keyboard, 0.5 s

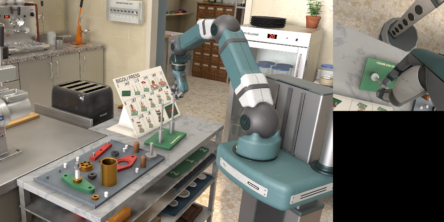R 63 463 1552, -36 80 48, 48 60 -64, 4, tips 16 33 124, 16 58 125, 7 45 63. Base. Camera 670, 2 33 94, 100 -6 0

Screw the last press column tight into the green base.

> z8 thumb -2 -20 5 index -2 19 5 middle 0 0 2
